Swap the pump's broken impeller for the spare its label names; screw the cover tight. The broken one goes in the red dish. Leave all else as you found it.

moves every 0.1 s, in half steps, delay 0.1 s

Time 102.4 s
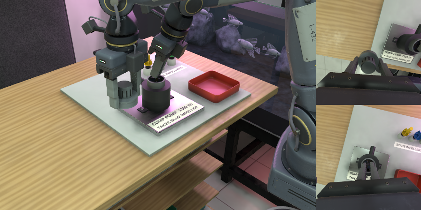C533 R496608453469594517546500589012e588549470 L480603411500600500563500578058e556525405

R513428506
R525442513
R550466525
R573482537e565442556
R587494546
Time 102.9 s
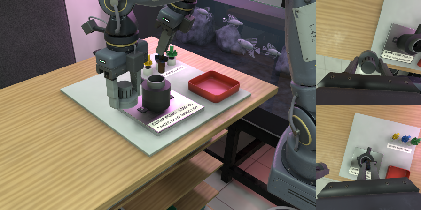C533 R500593455469594517546500589012e595543472 L480603411500600500563500578058e556525405

R590502548
R595506547
R594510549
R589522547
R584536542
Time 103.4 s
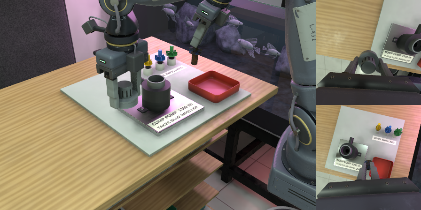C533 R526593469468593517546500589012e617528486 L480603411500600500563500578058e556525405

R565552532
R543560522
R519550511
R507536503
R504520500
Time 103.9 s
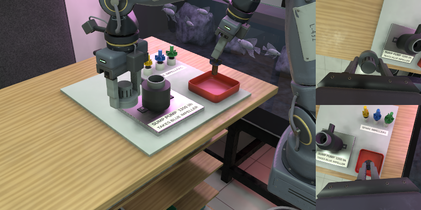C533 R540607477469594517546500589012e628525491 L480603411500600500563500578058e556525405

R503510499
hold
hold
hold
R504510500
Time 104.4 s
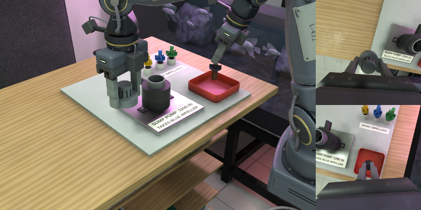C533 R540610477469594517547500589012e627526491 L480603411500600500563500578058e556525405

R504522500
R502534501
R502536501
R503528499499500502500
R503518499499500502520
